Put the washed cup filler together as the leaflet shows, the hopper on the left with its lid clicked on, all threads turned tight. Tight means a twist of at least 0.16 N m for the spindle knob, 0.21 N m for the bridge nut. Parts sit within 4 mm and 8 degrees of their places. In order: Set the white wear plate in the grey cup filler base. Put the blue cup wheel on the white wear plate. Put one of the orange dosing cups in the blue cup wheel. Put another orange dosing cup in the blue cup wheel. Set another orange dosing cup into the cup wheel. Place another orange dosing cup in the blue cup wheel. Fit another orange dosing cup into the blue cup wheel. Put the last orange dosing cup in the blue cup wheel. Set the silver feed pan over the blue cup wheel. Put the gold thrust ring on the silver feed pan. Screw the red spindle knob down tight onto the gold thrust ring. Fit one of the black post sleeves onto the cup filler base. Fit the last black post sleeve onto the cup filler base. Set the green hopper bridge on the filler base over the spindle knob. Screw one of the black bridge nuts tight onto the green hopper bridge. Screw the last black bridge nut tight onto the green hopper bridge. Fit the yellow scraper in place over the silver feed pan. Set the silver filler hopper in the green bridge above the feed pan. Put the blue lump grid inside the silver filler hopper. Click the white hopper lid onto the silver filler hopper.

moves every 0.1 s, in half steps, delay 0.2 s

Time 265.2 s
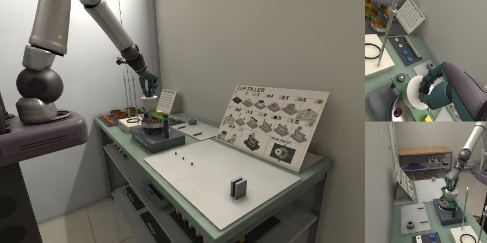C515 R457531512501600501551498586014t515531624i524559625m507560625r490543556l478542551e421424421

hold
R499502496
R499506496
R499506499
hold
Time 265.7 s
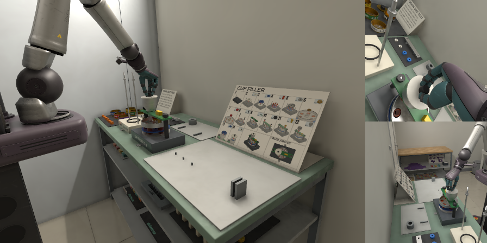C515 R458530512502600501551498586014t515531624i524559625m507561625r490543556l478542551e421424421

R500500497
hold
hold
Rt501518495
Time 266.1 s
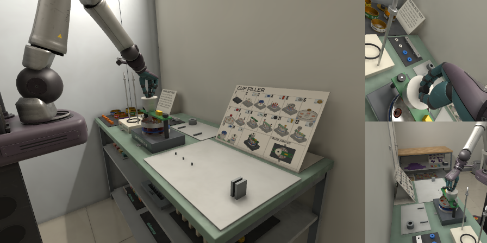C515 R457531512502600501551498586014t515531624i524559625m507561625r490543556l478542551e421424422

Rt500513496i499492497m499494497
Rt500505499i500497499m500498499
R499494499t500499500i500501500m500501500
R499480499t500497500i500504500m500503500
R499462496t501495500i500505500m500505500
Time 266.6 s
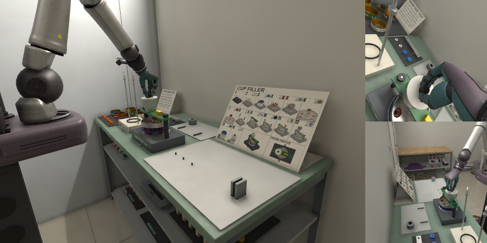C515 R457532512502600501551498586015t515530624i524558625m506561625r490543556l478542551e421424422

R492444483t501484499i500516499m500516499r500498504l501498503
R482430470t500486500i499518500m500516500r500499504l501497504
R472426452t500491500i499514500r500498507l500499504
R464428441499500501500m500504500l500499502
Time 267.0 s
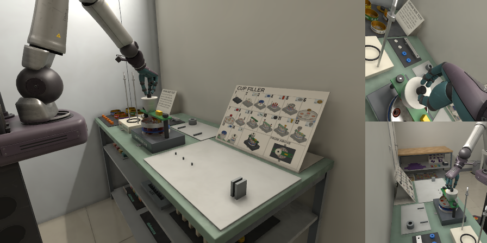C515 R457527512502600501551498586029t515523624i524566625m506568625r490542557l478542551e420423419

R459436437i500501500r500500504l500500502e371478462
R461448438497500503500r500500502e343484494
R465458445r500500502l500500502e332496521
R467464454499498501500e349506524
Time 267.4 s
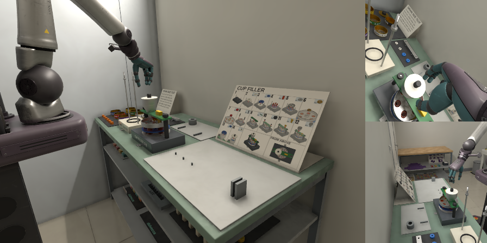C515 R452515503502600501551498586050t515514624i524580625m506579625r490541563l478540556e406420409

R471470461r500500502l500500502
R477478470
hold
R496494490l501500501
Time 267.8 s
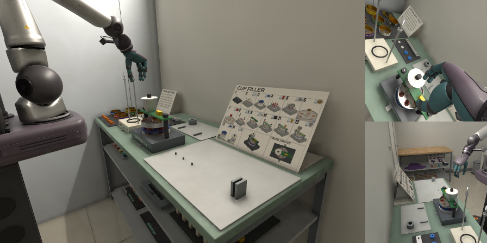C515 R447509495501600500551500586050t515514624i524579625m506579625r490540565l478540558e381420412

hold
hold
Rl500499501
hold
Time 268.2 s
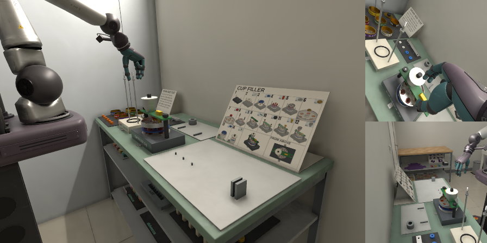C515 R445508493501600500551500586050t515514624i524579625m506579625r490541566l479540559e376420412

hold
R502500496
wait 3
R501500499
hold
hold
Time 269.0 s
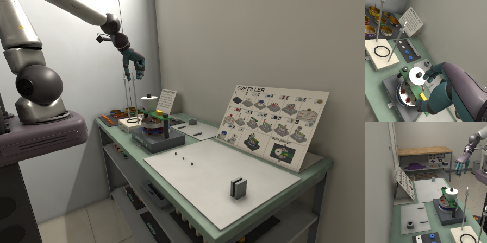C515 R445508493501600500551500586050t515514624i524579625m506579625r490541566l478539560e376420412

hold
hold
hold
hold
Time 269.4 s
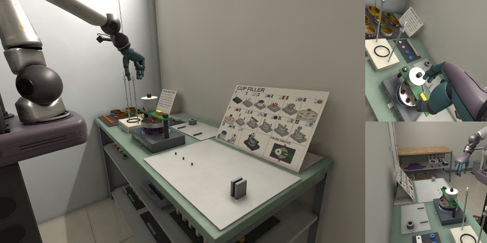C515 R446508493501600500551500586050t515514624i524579625m506579625r490541566l478539560e376420412

hold
hold
hold
hold
